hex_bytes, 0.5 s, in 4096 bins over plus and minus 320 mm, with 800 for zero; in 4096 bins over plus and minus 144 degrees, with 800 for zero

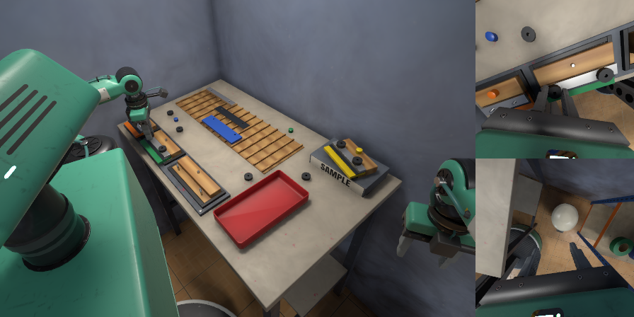R 311 532 260, 0 100 -1, 92 0 -38, 61. L -374 593 793, 0 100 0, 13 0 -99, 27. Base. Camera 652, -6 68 73, 100 9 0

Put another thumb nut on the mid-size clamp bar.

800800800800800800731803804801800800B80CF9800800800
